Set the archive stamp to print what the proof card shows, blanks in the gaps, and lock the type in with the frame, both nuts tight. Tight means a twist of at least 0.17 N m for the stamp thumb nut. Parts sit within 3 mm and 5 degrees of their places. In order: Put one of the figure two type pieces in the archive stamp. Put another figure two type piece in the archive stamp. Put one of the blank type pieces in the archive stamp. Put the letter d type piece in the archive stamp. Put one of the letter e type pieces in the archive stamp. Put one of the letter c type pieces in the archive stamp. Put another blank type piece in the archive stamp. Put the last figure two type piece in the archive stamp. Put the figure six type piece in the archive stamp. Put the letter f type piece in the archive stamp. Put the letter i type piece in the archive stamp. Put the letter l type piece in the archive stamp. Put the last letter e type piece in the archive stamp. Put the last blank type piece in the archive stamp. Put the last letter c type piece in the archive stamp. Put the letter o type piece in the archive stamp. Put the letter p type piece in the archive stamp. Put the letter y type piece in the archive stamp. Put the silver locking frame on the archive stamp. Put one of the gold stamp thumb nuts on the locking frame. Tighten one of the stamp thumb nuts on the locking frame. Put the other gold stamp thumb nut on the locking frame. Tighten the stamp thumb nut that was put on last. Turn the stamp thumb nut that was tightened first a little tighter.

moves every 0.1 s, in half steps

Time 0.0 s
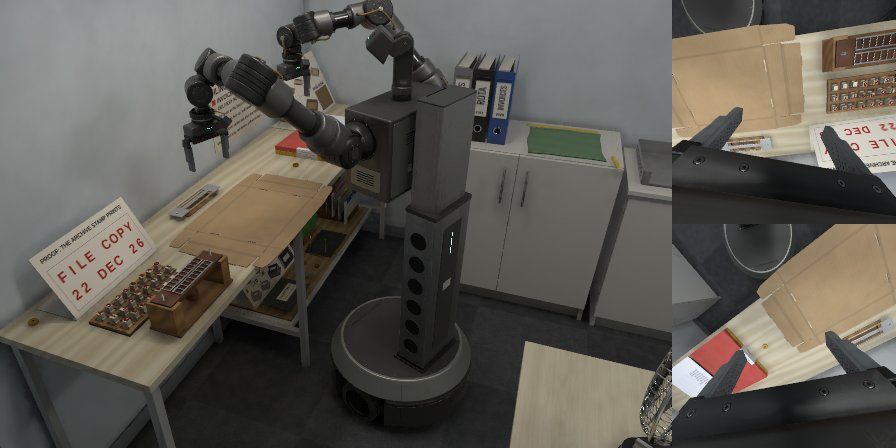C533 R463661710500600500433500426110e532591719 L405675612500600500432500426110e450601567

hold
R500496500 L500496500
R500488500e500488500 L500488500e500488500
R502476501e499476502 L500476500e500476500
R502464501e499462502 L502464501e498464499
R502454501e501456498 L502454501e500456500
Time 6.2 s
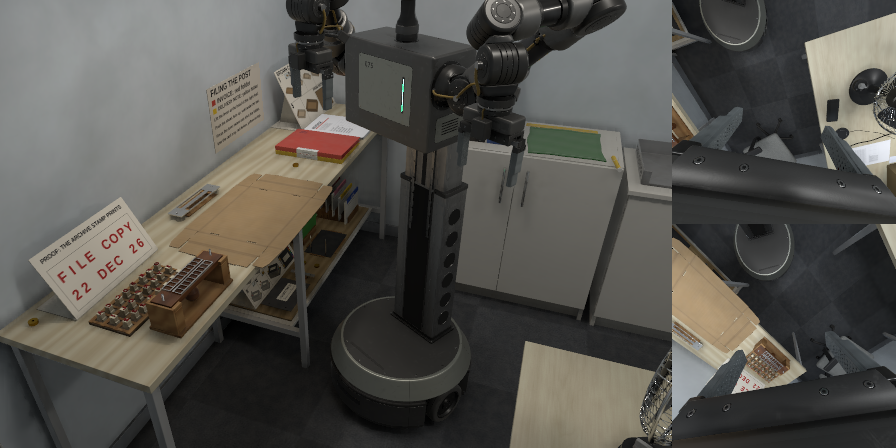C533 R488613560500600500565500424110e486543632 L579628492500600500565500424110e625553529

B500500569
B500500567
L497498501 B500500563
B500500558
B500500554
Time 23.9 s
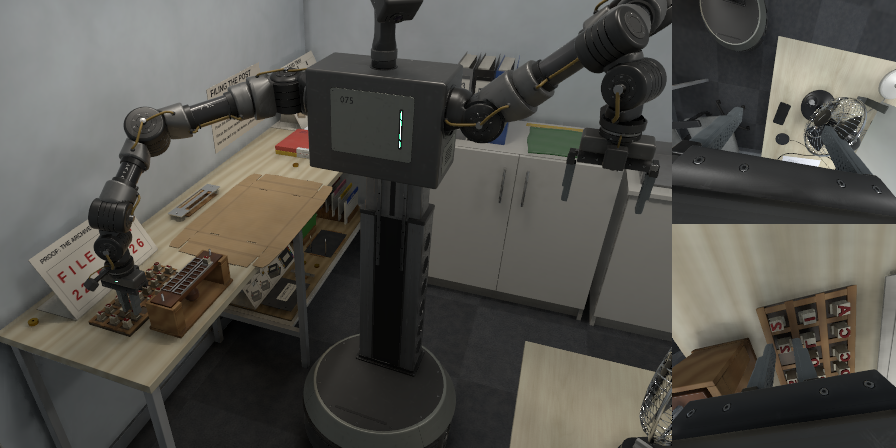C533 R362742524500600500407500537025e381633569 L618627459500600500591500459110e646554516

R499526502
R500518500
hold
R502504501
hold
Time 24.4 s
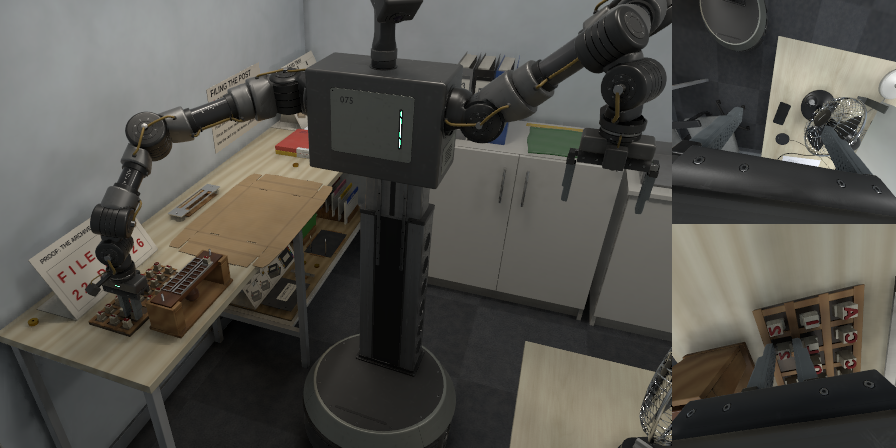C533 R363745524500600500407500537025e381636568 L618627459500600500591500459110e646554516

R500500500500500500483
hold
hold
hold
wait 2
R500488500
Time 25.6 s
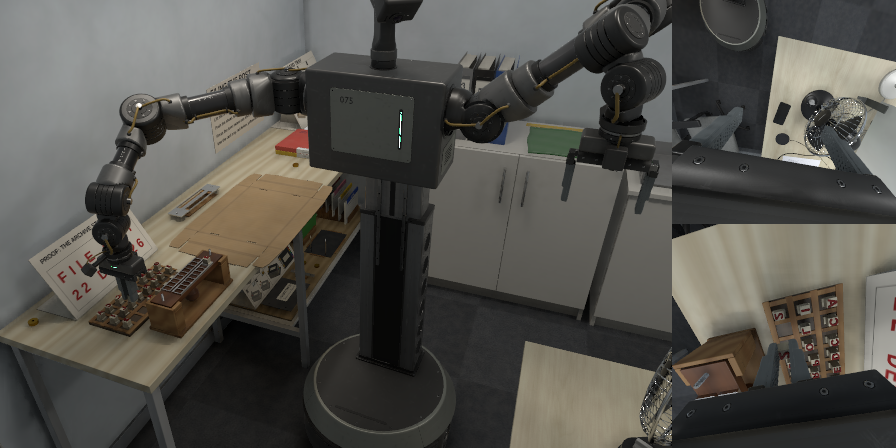C533 R364728525500600499407500537015e378624575 L618627459500600500591500459110e646554516

R551402532
R572426543
R590452553
R598476560
R604492562
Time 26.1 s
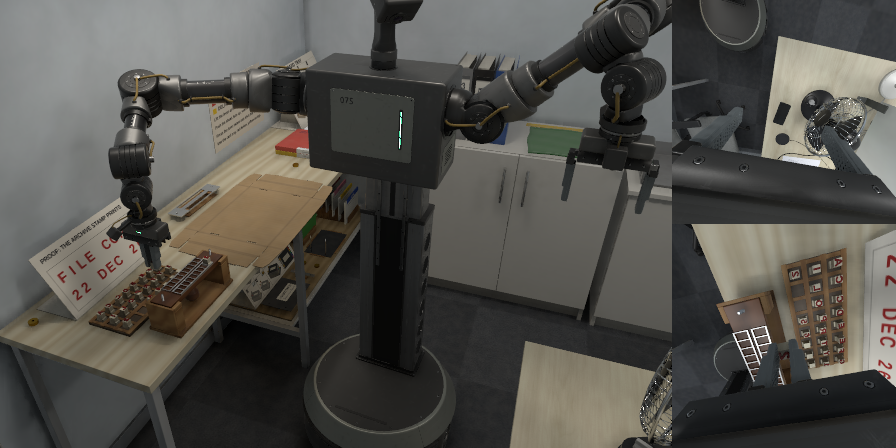C533 R382711536499600499407499537015e374615590 L618627459500600500591500459110e645554516

R606500562e495498528
R601510559
R591524556
R568538542
R535542522
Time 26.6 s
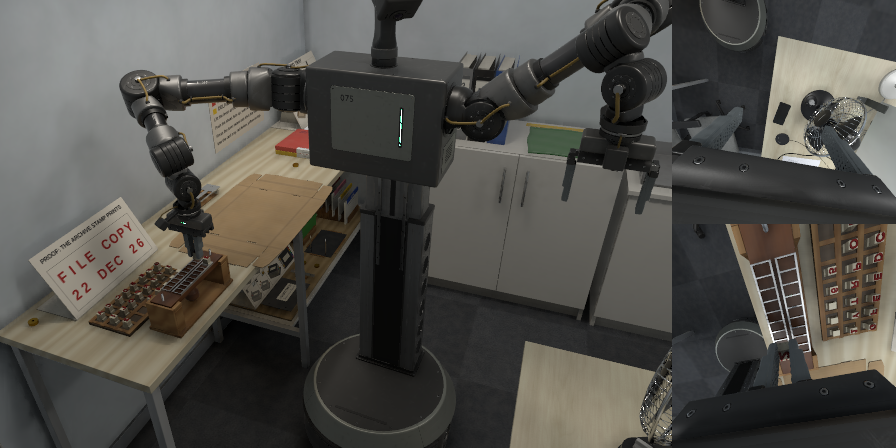C533 R405715549499600500407500537015e374617593 L618627459500600500591500459110e646553515

R510536509
R501520503
hold
hold
hold
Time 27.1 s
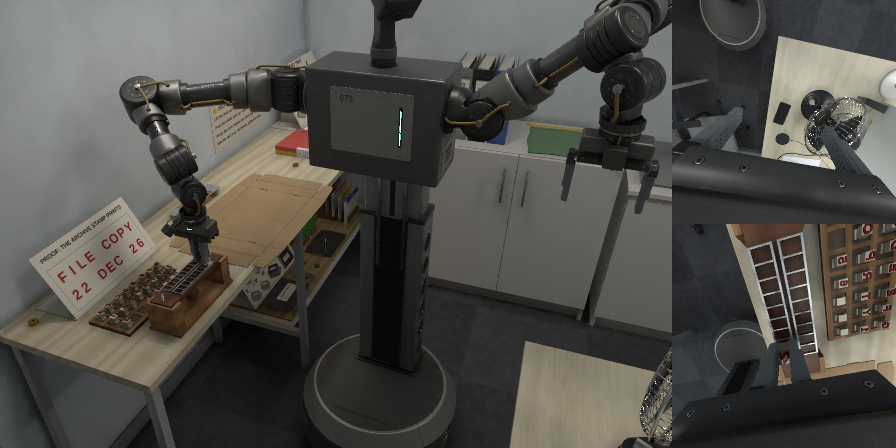C533 R406720550500600500407500537015e374620592 L618627459500600500591500459110e646553515

hold
R498504499
R498510499
R500512500
R500510500
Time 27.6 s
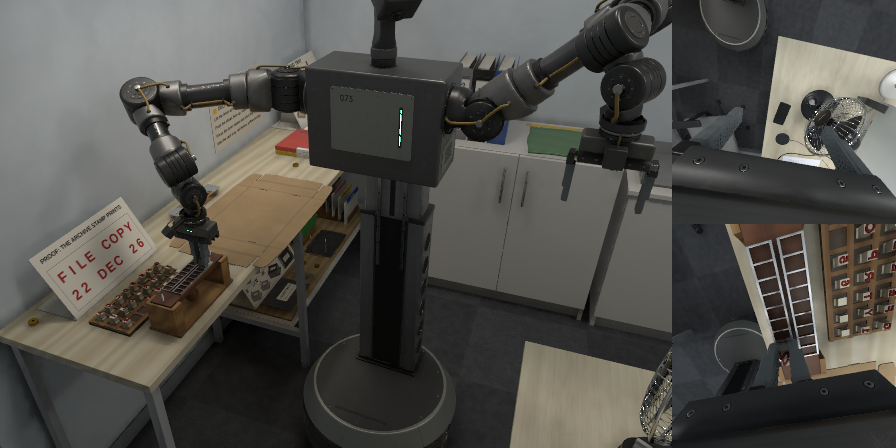C533 R406721550500600500407500537015e374621591 L618627459500600500591500459110e646553515

R500510500
R500510500
hold
hold
hold
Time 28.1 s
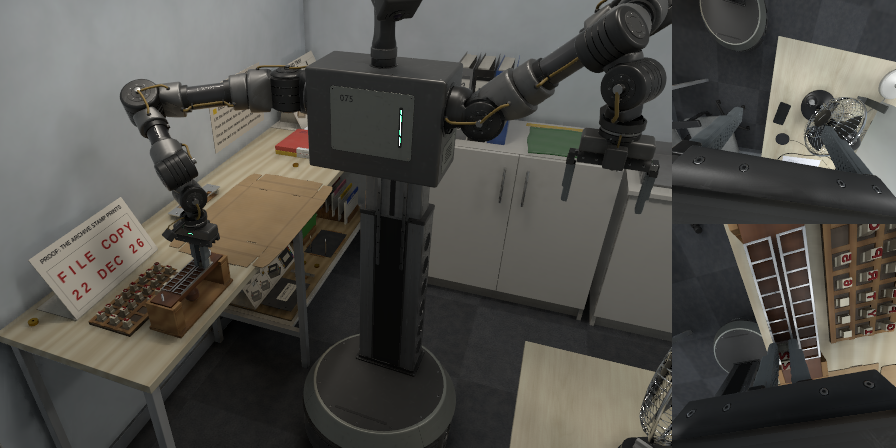C533 R406723550500600500407500537015e374622591 L618627459500600500591500459110e646553515

R500500500500500500514
R500500500500500500507
hold
hold
R500496500
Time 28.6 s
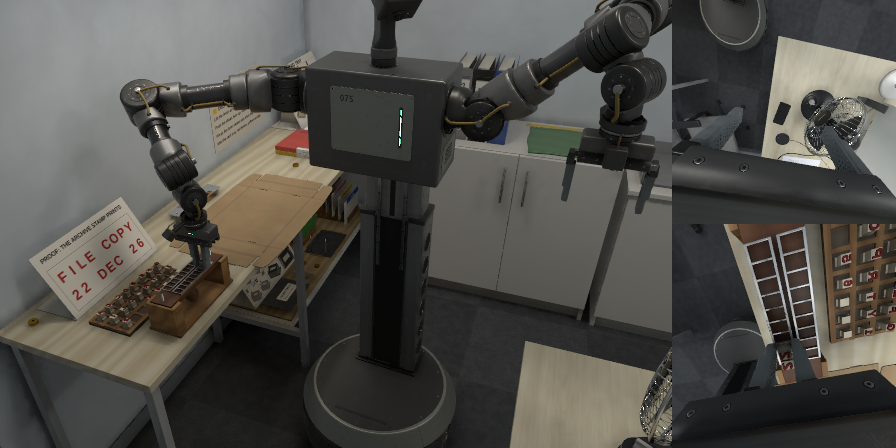C533 R406723550500600500407500537022e374622591 L618627459500600500591500459110e646553515

R500478500
R494460504500500500503
R468456525
R441464550
R419484568
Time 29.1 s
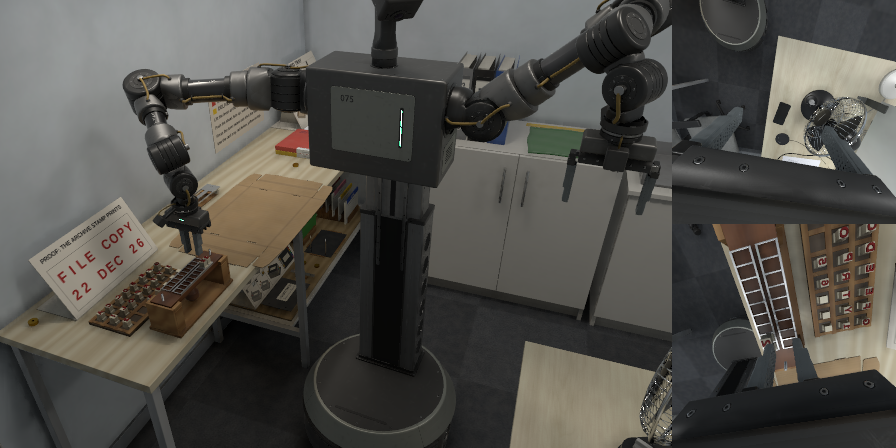C533 R399715556500600500407500537025e373618601 L618628459500600500591500459110e646553515

R412506576
R420538568
R435568556
R456588536
R475592519
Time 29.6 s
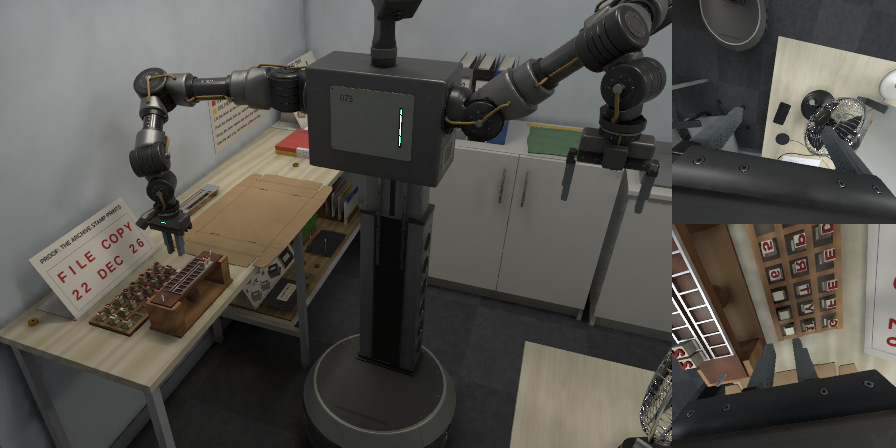C533 R382728570501600500407500537025e374623619 L618627459500600500591500459110e646553515

R489578507
R495556503
R500528500
hold
hold
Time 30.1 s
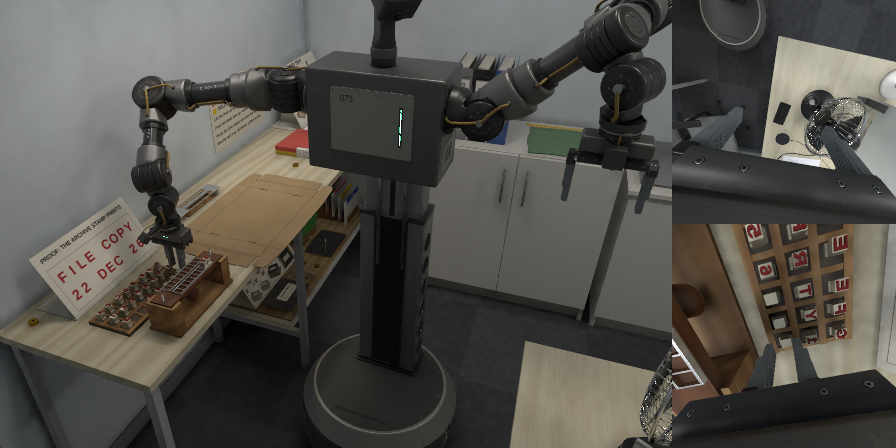C533 R381738571500600500407500537025e374627615 L618627459500600500591500459110e646553515

hold
hold
R497514501
R497528503
R497534503
R499528502
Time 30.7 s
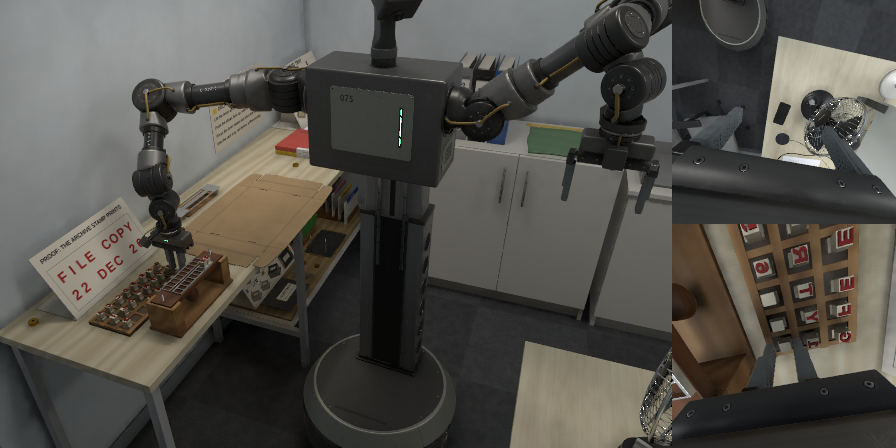C533 R381742571500600500407500537025e374629613 L618627459500600500591500459110e646553515

R500518500
R500508500
hold
hold
R500500500500500500483
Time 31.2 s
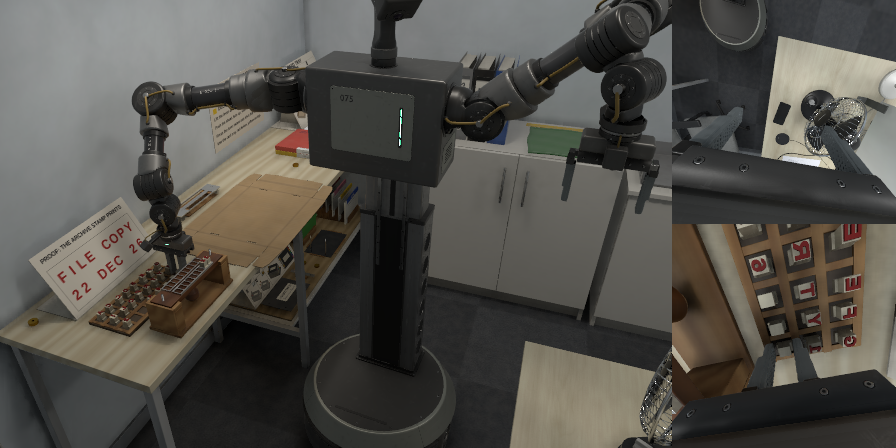C533 R381745571500600500407500537025e374630612 L618627459500600500591500459110e646553515

hold
hold
hold
R500496500
R500478500
R500452500
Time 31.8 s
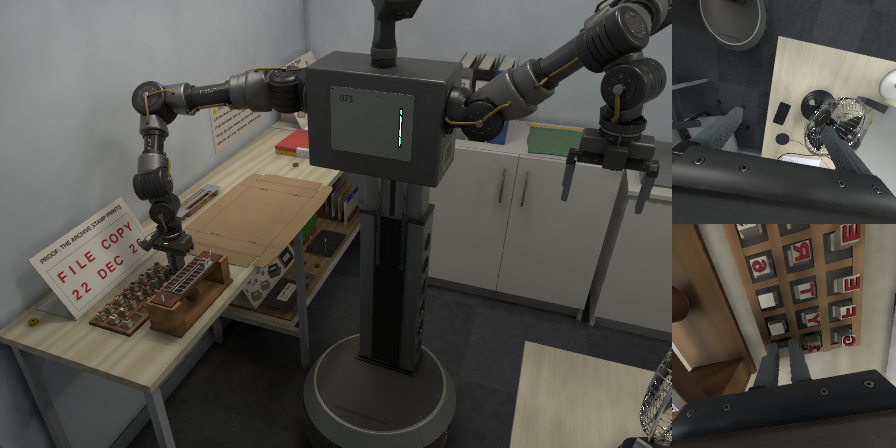C533 R381743571500600500407500537015e374629613 L618627459500600500591500459110e646553515

R503422497
R506402494
R515392486
R525394475
R540412454
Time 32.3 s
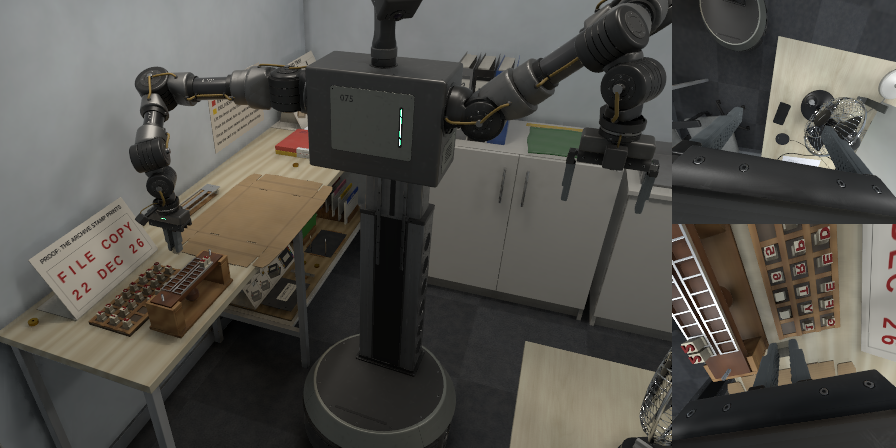C533 R384720568500600499407500537015e375622621 L618627459500600500591500459110e646553515

R557434437e490474434 Le500500500
R570462422
R574486417
R571512425
R563530439
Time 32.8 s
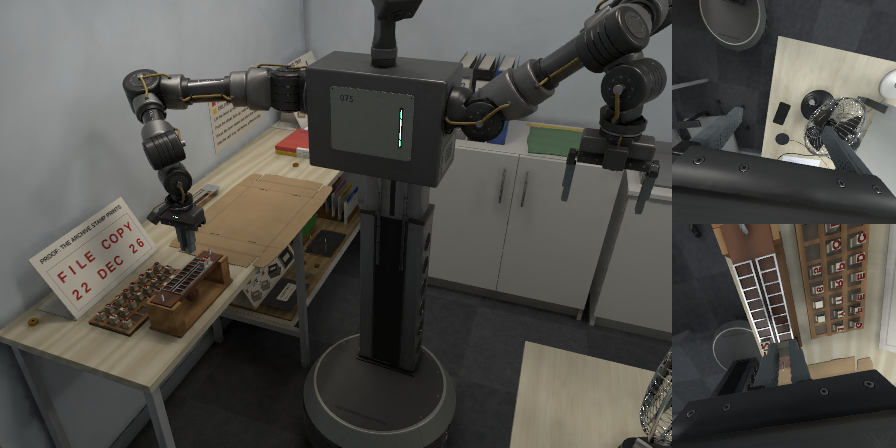C533 R400712551500600501407499537015e373619598 L618627459500600500591500459110e646553515

R537540466
R515540488
R502526501
hold
hold
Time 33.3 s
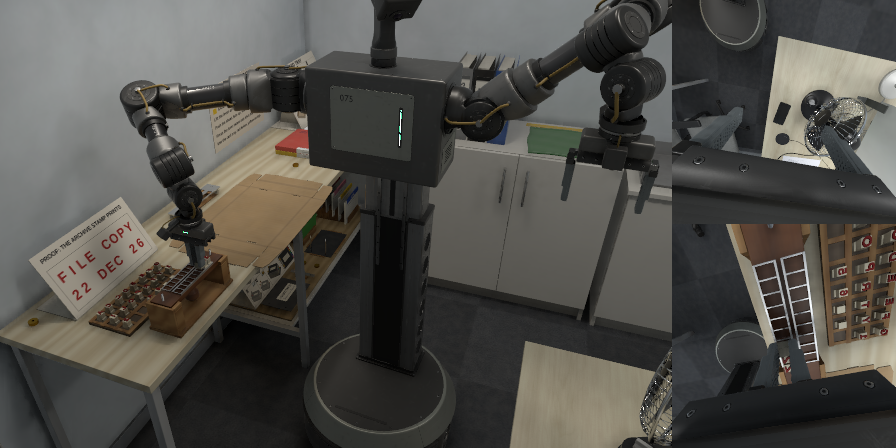C533 R404719546500600500407500537015e374623590 L618627459500600500591500459110e646553515

hold
R500500500
R499504502
R499508502
R499510502
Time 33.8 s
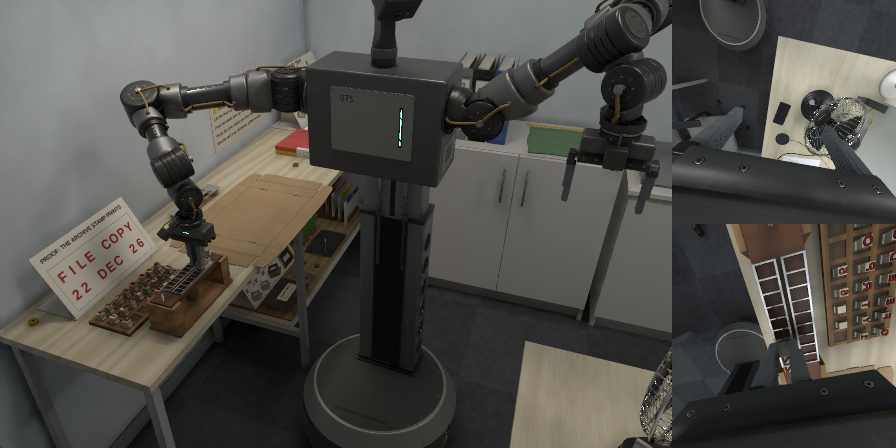C533 R405720546500600500407500537015e374623591 L618627459500600500591500459110e646553515

R499510502
R500510500
R500512500
R500510500
R500510500
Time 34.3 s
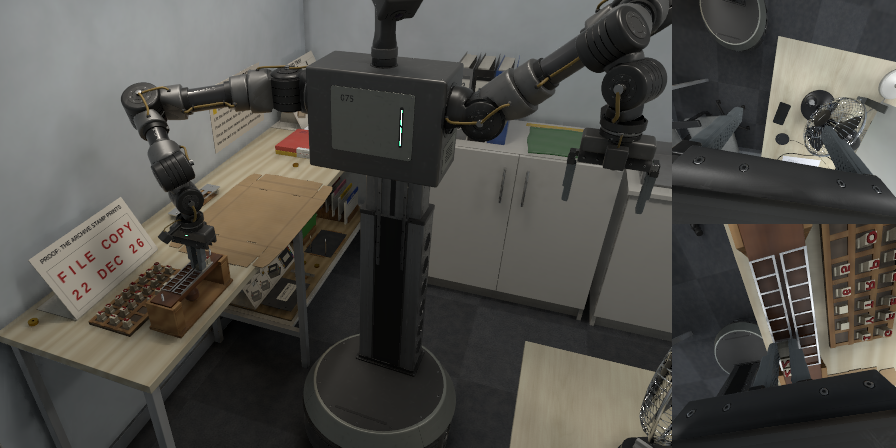C533 R405723547500600500407500537015e374624590 L618627459500600500591500459110e646553515

hold
hold
hold
R500502500500500500514
R500502500500500500507
hold
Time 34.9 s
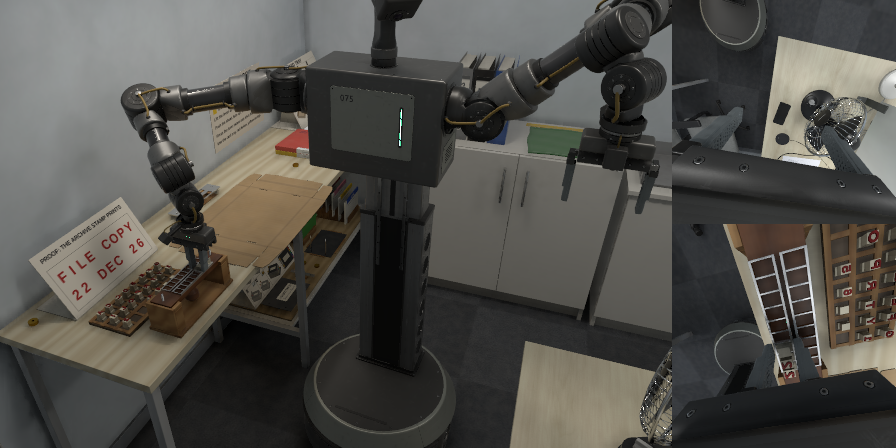C533 R405723547500600500407500537022e374625590 L618627459500600500591500459110e646553515

hold
hold
hold
R500488500e501490498
R500470500e499480502
R483458501500500500503e497474516
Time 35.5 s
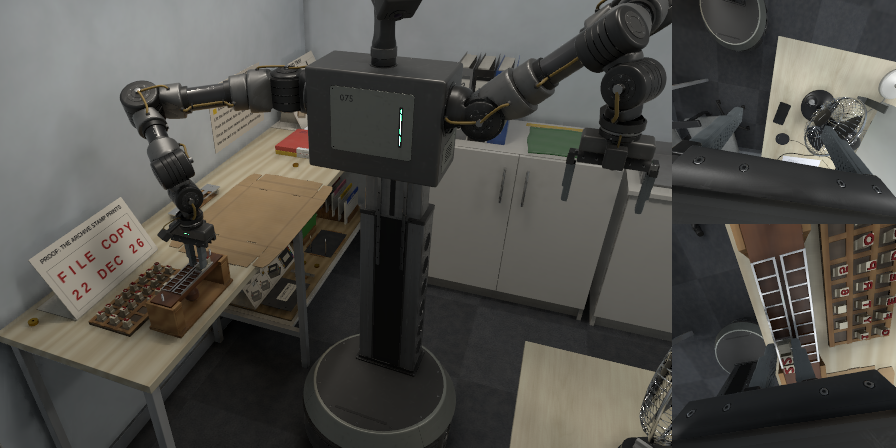C533 R404719547500600500407500537022e374623590 L618627459500600500591500459110e646553515

R451458501e494476536
R422468501e494480542
R401486501e497488541
R391504500e499494529
R388516501
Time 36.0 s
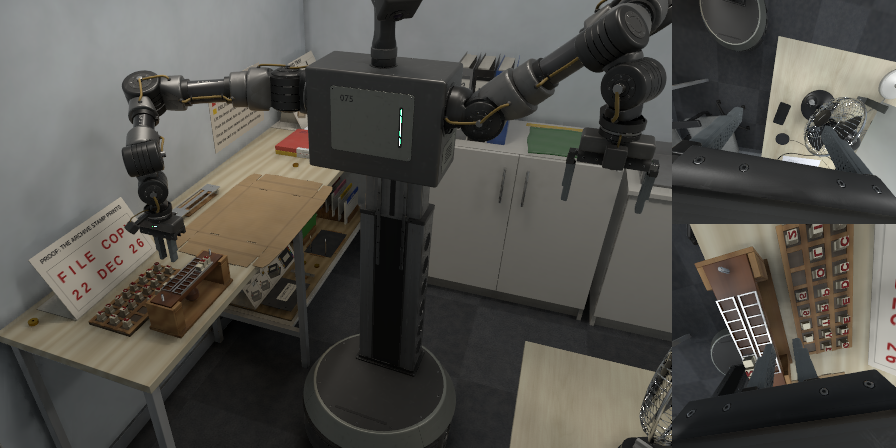C533 R383715547500600500407500537025e373619599 L618627459500600500591500459110e646553515

R392526500
R394536501
R397544500
R399552500
R411560500
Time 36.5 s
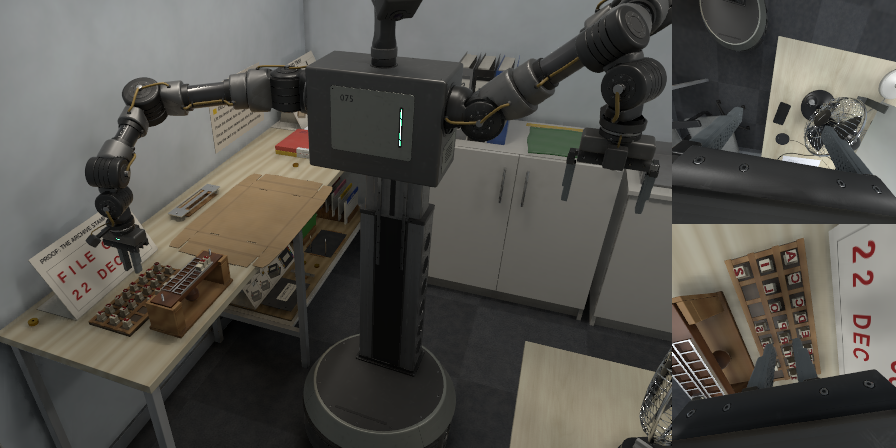C533 R357725547501600500407500537025e373623597 L618627459500600500591500459110e646553515

R432568501
R458566499
R481554500
R496534501
hold
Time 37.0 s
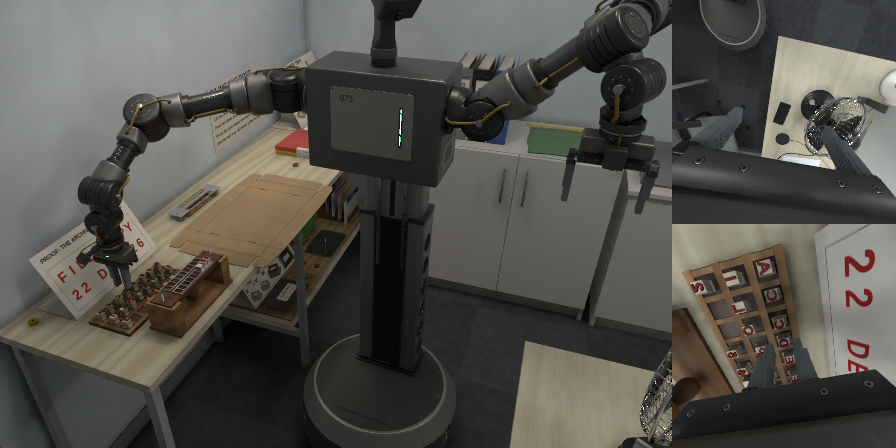C533 R349738547500600501407500537025e375631589 L618627459500600500591500459110e646553515

hold
hold
hold
R501514498
R499528496
R501534496
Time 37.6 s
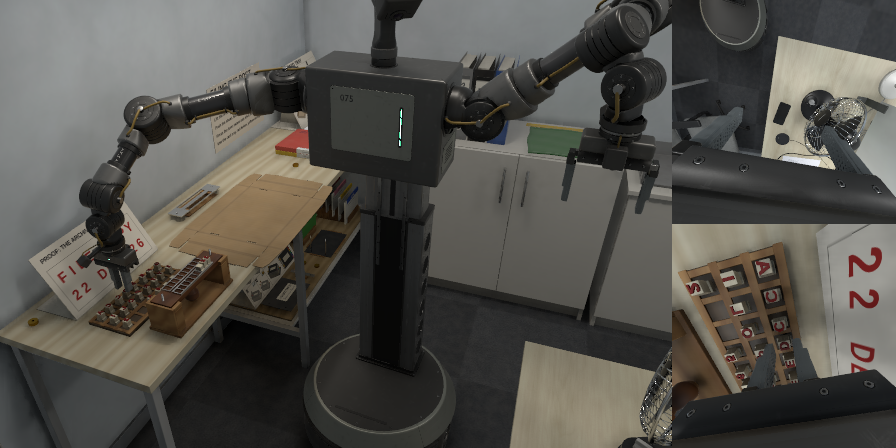C533 R350741547500600500407500537025e376633588 L618627459500600500591500459110e646553515

R501528498
R500518500
R500508500
R500502500
hold
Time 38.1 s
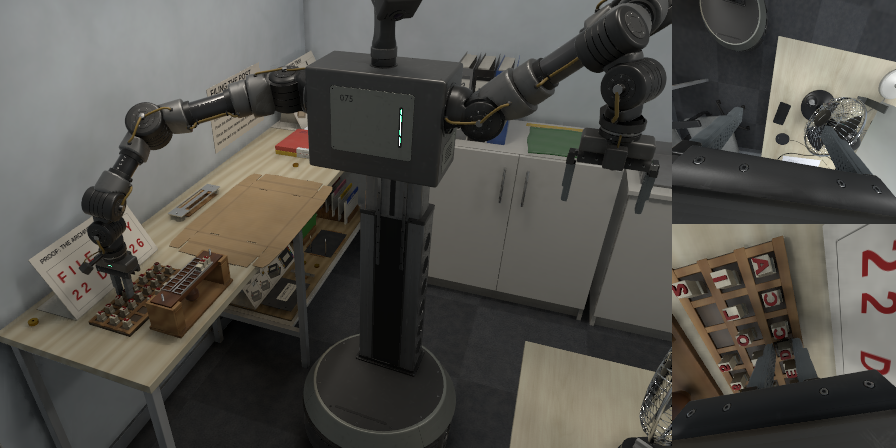C533 R350745546500600500407500537025e376636586 L618627459500600500591500459110e646553515

R500500500500500500483
hold
hold
hold
R500496500
R500478500
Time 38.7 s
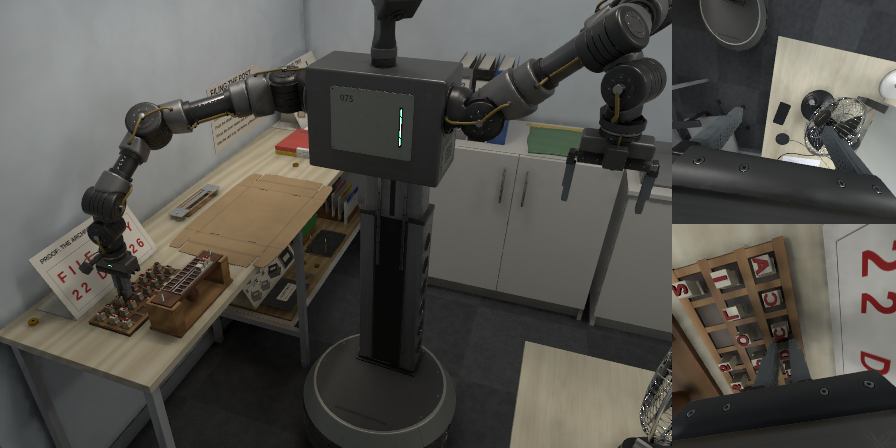C533 R350745546500600500407500537015e376635586 L618627459500600500591500459110e646553515

R502452501
R513422500e487448532
R528406499e487440538
R554408497e491442541
R578420494
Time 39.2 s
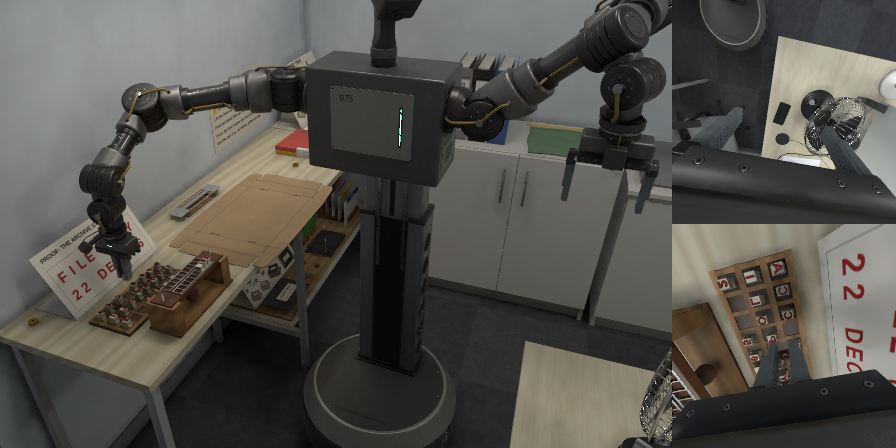C533 R355727546499600500407500537015e374624594 L618627459500600500591500459110e646553515

R593430493
R598438490
R604448490
R611460490
R617476490
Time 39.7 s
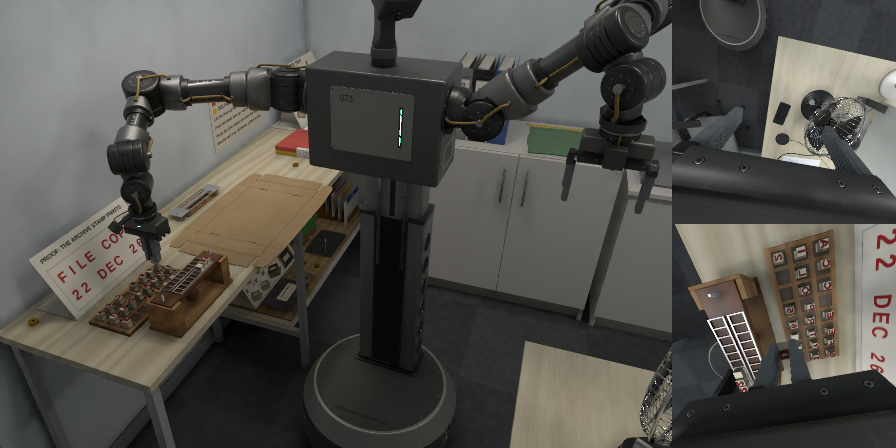C533 R379712544499600500407499537015e373618598 L618627459500600500591500459110e646553515

R617492490e502496463
R606514493e506504451
R588530495
R557542500
R523542501
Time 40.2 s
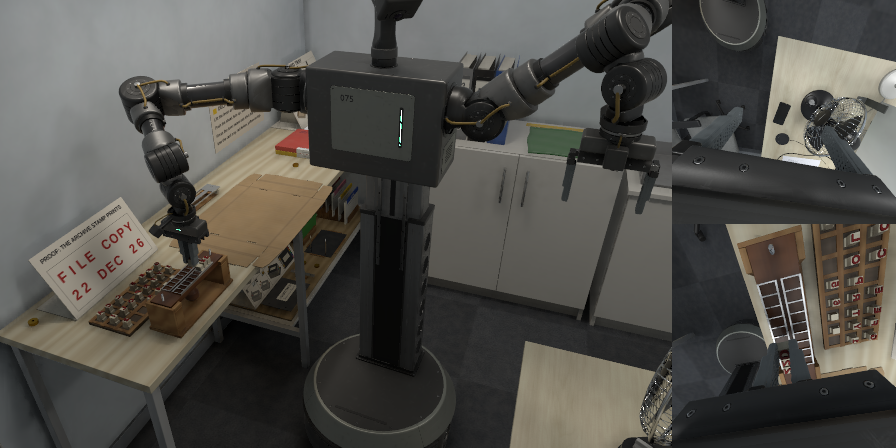C533 R402716542500600500407499537015e374620588 L618627459500600500591500459110e646553515

R504528501
R499510502
hold
hold
hold
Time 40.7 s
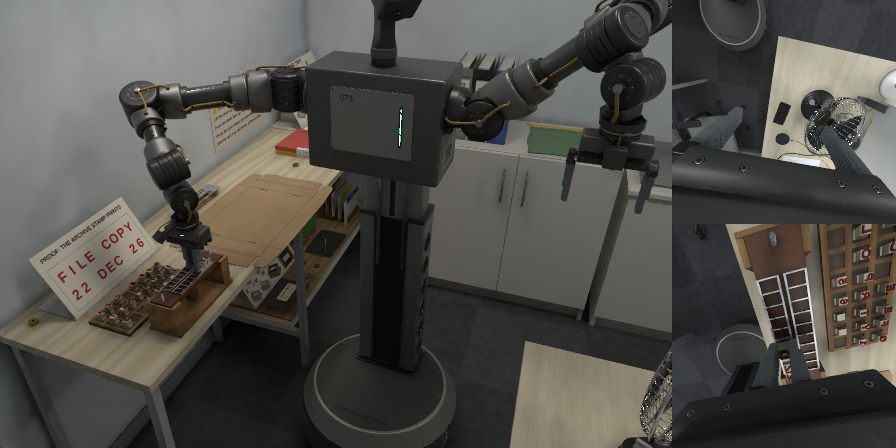C533 R403719543500600500407500537015e374622588 L618627459500600500591500459110e646553515

R500504500
R500510500
R499512502
R499512502
R500510500
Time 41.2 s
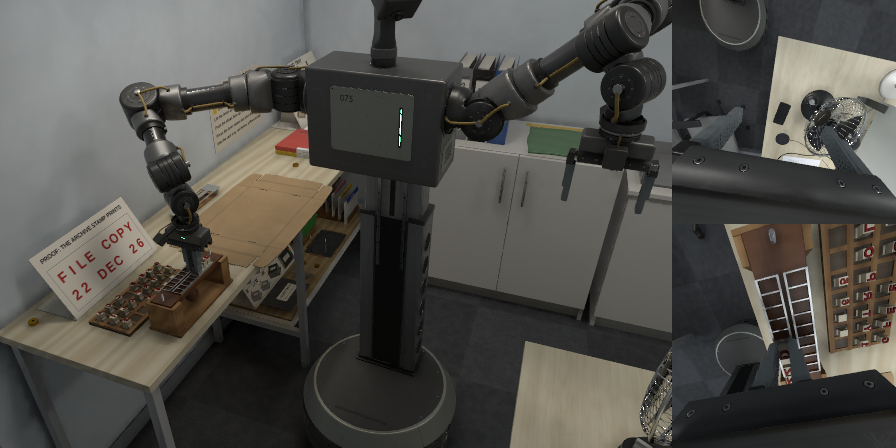C533 R403721543500600500407500537015e375623587 L618627459500600500591500459110e646553515

R500510500
R500510500
hold
hold
hold
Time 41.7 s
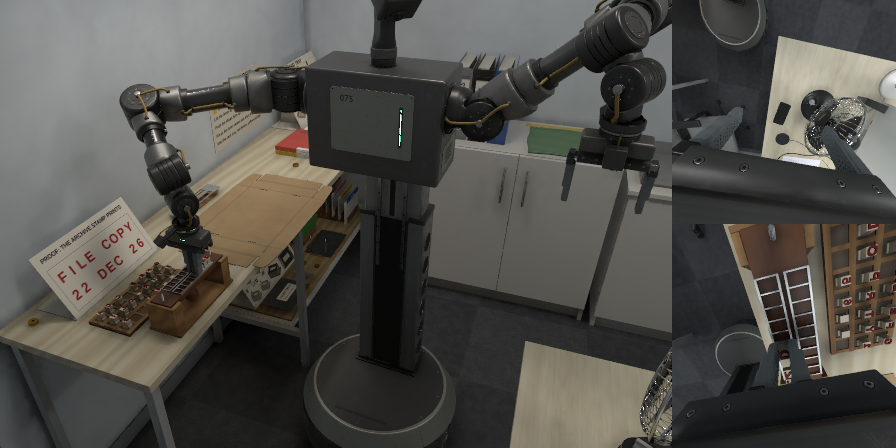C533 R403723543500600500407500537015e375624587 L618627459500600500591500459110e646553515

hold
R500500500500500500514
R500500500500500500507
hold
hold
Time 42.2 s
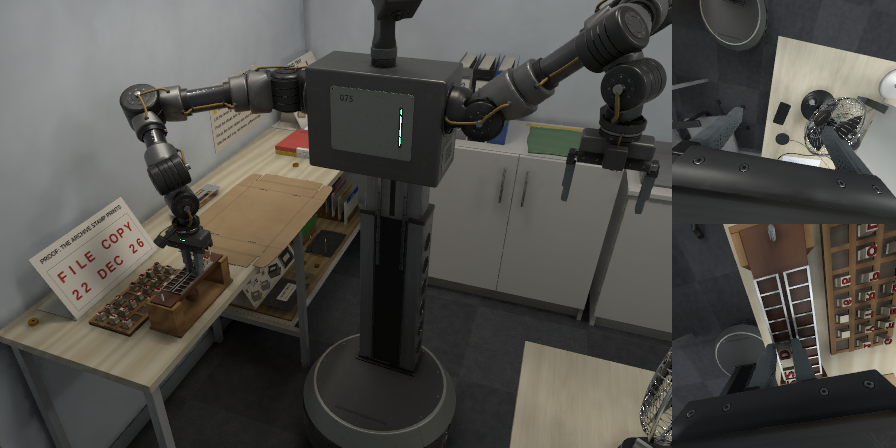C533 R403723543500600500407500537022e375624587 L618627459500600500591500459110e646553515

R500490500
R500474500
R486460504500500500503
R459456510
R429466518
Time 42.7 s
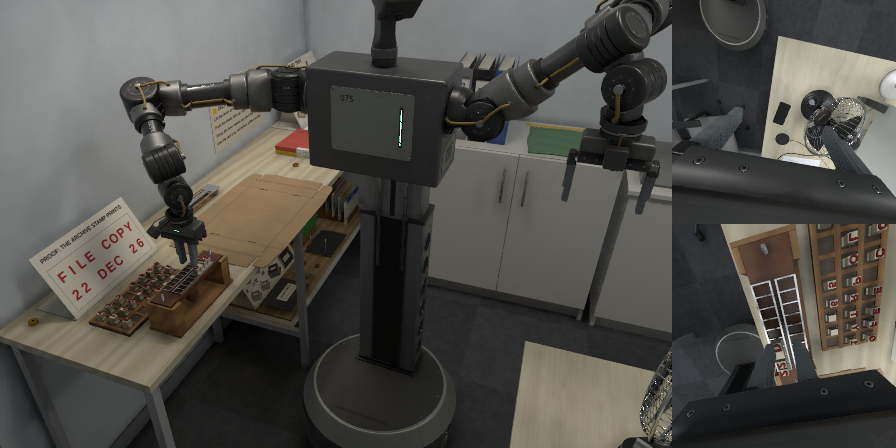C533 R398715544500600500407500537025e374621591 L618627459500600500591500459110e646553515

R408486524
R397504525e496494551
R397516525e498500539
R398526523e499506527
R402536522e501512517
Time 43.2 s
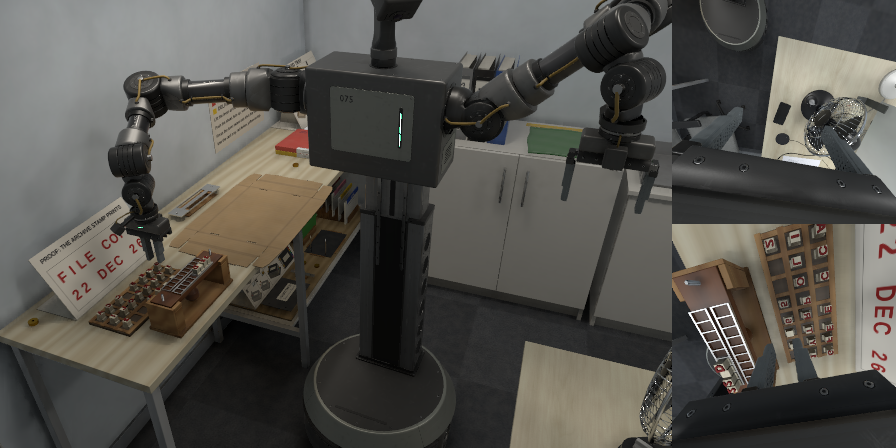C533 R373718550501600500407500537025e373620602 L618627459500600500591500459110e646554515

R406546524e501514504
R410554525
R420560520
R440568516
R464564507
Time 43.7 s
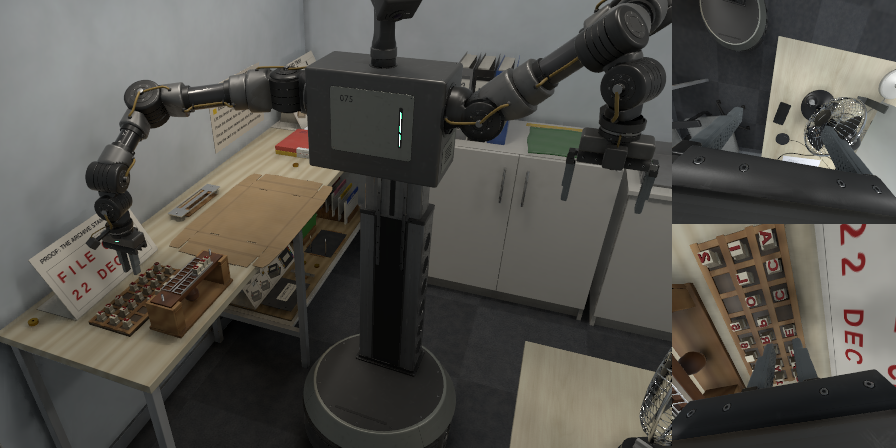C533 R354733555501600501407500537025e373625600 L618627459500600500591500459110e646553515

R486550504
R496532499
hold
R502504501
hold
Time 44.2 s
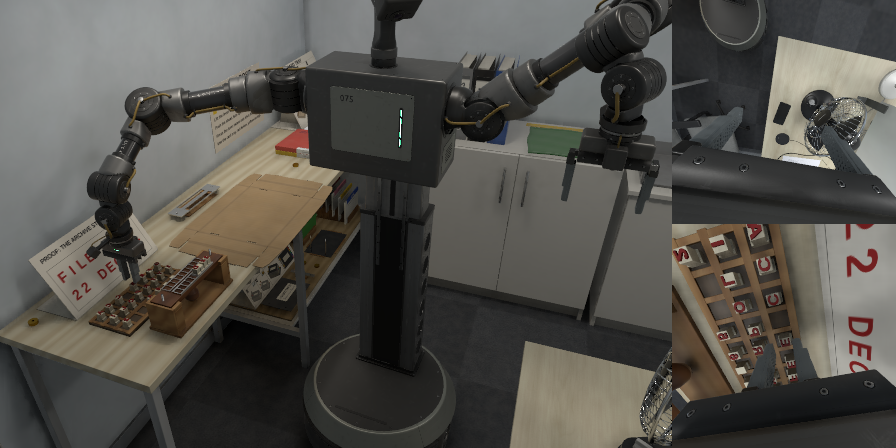C533 R353738555500600500407500537025e374629597 L618627459500600500591500459110e646553515

hold
R497514497
R493528496
R495532496
R498526499
